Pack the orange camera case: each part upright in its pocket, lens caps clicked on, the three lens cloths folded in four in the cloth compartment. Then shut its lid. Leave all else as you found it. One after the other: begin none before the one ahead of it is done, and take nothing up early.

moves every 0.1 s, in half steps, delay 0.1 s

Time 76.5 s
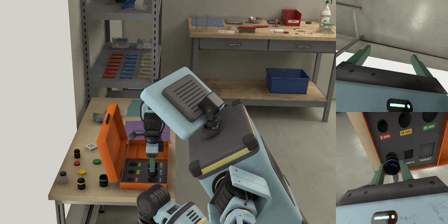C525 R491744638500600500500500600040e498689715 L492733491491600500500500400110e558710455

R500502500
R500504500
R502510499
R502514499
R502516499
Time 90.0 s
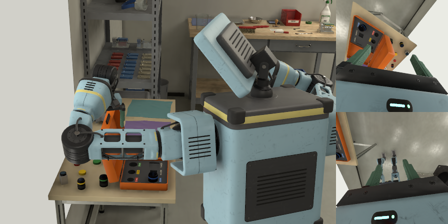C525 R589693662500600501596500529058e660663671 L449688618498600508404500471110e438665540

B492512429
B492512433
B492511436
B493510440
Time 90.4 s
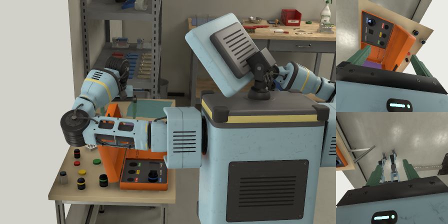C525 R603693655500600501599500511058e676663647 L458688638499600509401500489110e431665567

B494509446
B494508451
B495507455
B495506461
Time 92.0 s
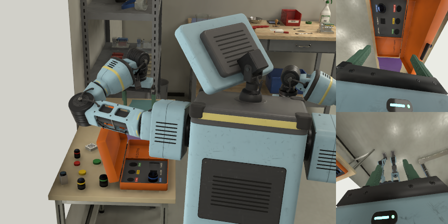C525 R620693639500600501598500481058e688663609 L476688665502600509402500519110e431665605

B501508500
B501509500
B501509500
B501510500
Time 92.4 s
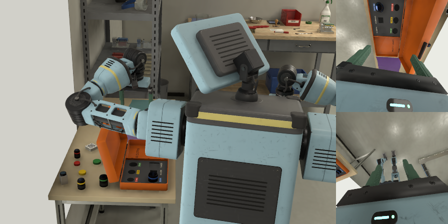C525 R617693640500600501598500481058e685663610 L473688666502600509402500519110e427665606

B500510500
B500510500
B501510500
B501511500
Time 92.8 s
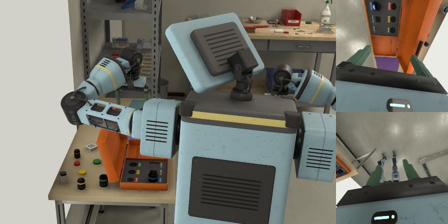C525 R613693641500600501598500481058e681663611 L469688667502600509402500519110e423665607

B501511500
B501510500
B501509500
B501508500
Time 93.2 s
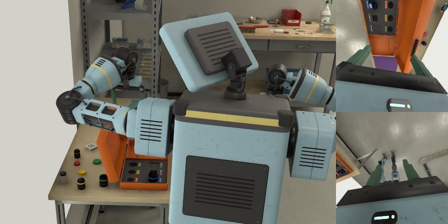C525 R609693642500600501598500481058e676663613 L465688668502600509402500519110e419665608

B500507500
B500506500
B500505500
B501504500
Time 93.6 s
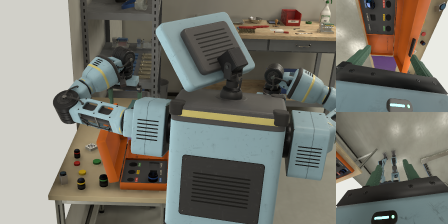C525 R606693643500600501598500481058e673663613 L461688669502600509402500519110e416665609

hold
B500501500
hold
hold
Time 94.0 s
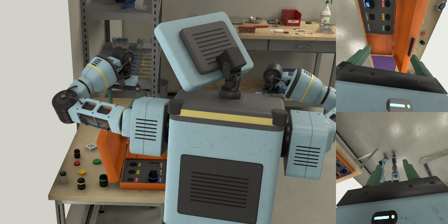C525 R605693643500600501598500481058e672663614 L461688669502600509402500519110e415665609

hold
hold
hold
hold
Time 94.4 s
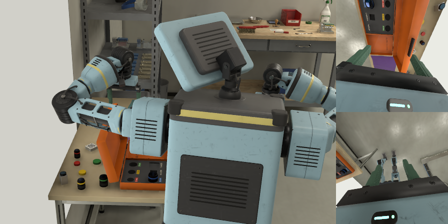C525 R605693643500600501598500481058e672663614 L461688669502600509402500519110e415665609

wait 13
L499500499
L494502495500498500500
L487504488500496500500
L475506477497494500500
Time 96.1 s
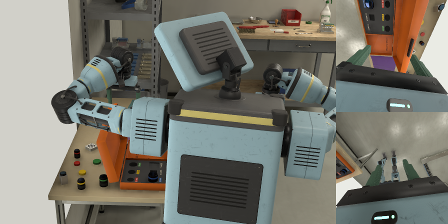C525 R605693643500600501598500481058e672663614 L460688668502600509402500518110e414664609

L465508465497492500500
L453510454497488500500
L445512450497486500500
L445514450497486500500
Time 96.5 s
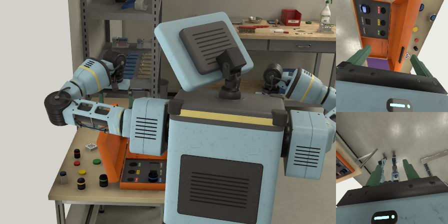C525 R605693643500600501598500481058e672663614 L451690660501600507401500511110e411661597

L445512450497486500500
L447512449496486499500
L447512449496486499500
L445512450497486500500
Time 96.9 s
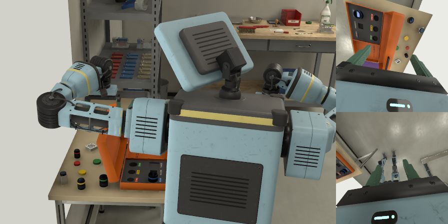C525 R605693643500600501598500481058e672663614 L440693649501600505400501500110e409654579

L445512450497486500500e507486430
L445512450496486502500
L445514450496488502500
L450512454497488500500
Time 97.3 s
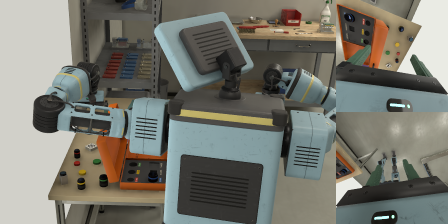C525 R605693643500600501598500481058e672663614 L428696638500600502401500490110e410651564

L457510461497488500500
L471506473497492500500
L482504484
L491502492500498500500
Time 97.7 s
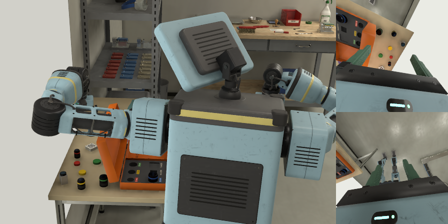C525 R605693643500600501598500481058e672663614 L420698631500600500401500483110e413648554

hold
hold
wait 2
Le506474500
Le511454500
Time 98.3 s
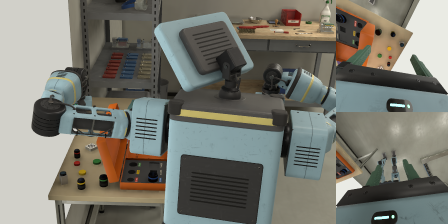C525 R605693643500600501598500481058e672663614 L419698630500600500402500483110e413648552

L500498500e514448499
Le514452502
Le517452502
Le519450503
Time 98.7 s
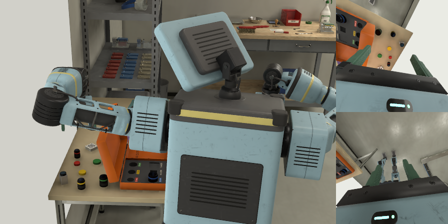C525 R605693643500600501598500481058e672663614 L419698630500600500402500483110e416638552

Le519452506
hold
hold
hold
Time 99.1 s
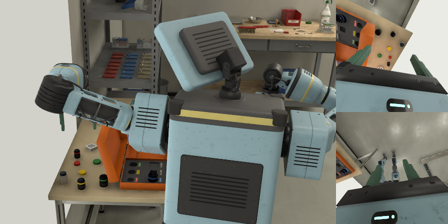C525 R605693643500600501598500481058e672663614 L419698630500600500402500482110e419629553

L500500500e504494501
hold
hold
L496504499500500500495
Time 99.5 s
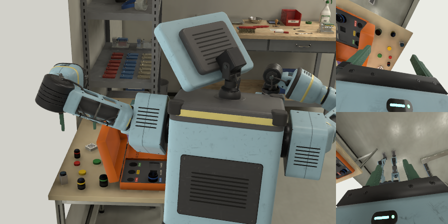C525 R605693643500600501598500481058e672663614 L419698630500600500402500483110e420628554

L493514496500498500482
L486528492
L480538490500496500482
L474546487500494500500
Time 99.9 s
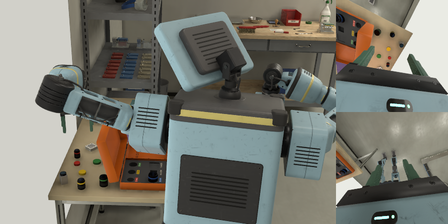C525 R605693643500600501598500481058e672663614 L418701629500600500402500482092e420629553

L471552487500494500484
L474556487500496500500
L480558490500496503493
L486560495
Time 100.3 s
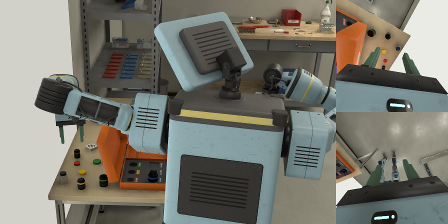C525 R605693643500600501598500481058e672663614 L412712626501600500402501478062e419631553

L493562499500498500497
L500564503
L504562504500498500500
L510562507
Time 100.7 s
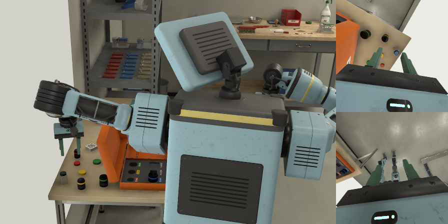C525 R605693643500600501598500481058e672663614 L411726626500600500403500476052e416634557

L513560507
L514560508
L513560509
L513556507
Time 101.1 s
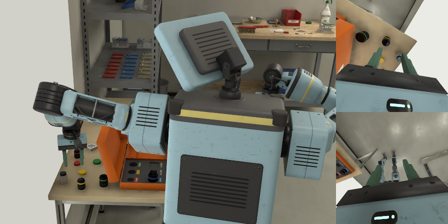C525 R605693643500600501598500481058e672663614 L413739627500600500403500476052e413638564

L510548507
L507534504
L504520504
L501508501
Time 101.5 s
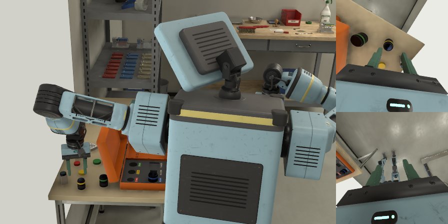C525 R605693643500600501598500481058e672663614 L415749629501600500403501476052e411643570

L500502500e498506496
hold
hold
L503504500
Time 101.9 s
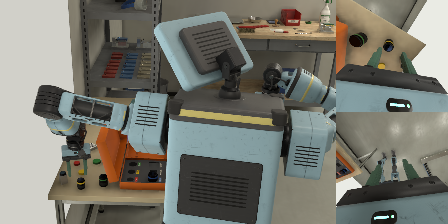C525 R605693643500600501598500481058e672663614 L416750629500600500403501476052e411644570

L504508501
L506514503
L509522502
L509526502
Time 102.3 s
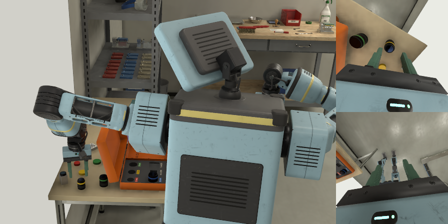C525 R605693643500600501598500481058e672663614 L416752629501600500403501476052e410645572

L506528503
L504528501
L501526501
L500520500
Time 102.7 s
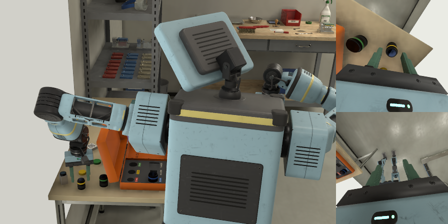C525 R605693643500600501598500481058e672663614 L418758629501600500403501476052e410648575

L500510500
L500504500
hold
hold
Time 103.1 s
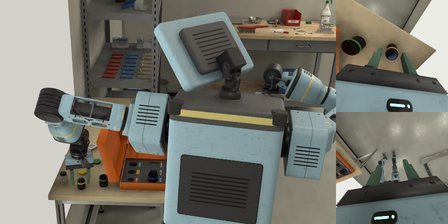C525 R605693643500600501598500481058e672663614 L418761629501600500403501476052e409649577

L501500501500500503495
hold
L500500500500500500495
hold
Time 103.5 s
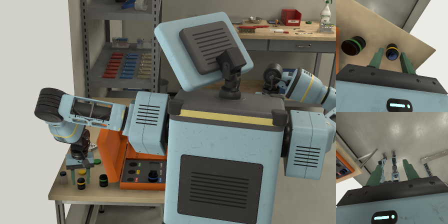C525 R605693643500600501598500481058e672663614 L418761630500600500403500476043e409649577

L500500500500500500495
hold
L500500500500500500495
L500500500
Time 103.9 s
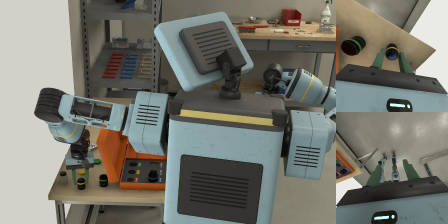C525 R605693643500600501598500481058e672663614 L418761630500600500403500476033e409649577

L500500500500500500495
hold
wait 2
L500494500500500500495
L500486500
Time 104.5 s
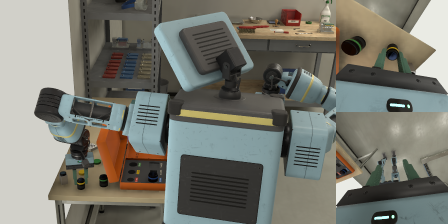C525 R605693643500600501598500481058e672663614 L418761630500600500403500476031e409649577

L499470499
L496454496
L487432493e508470456
L477416492
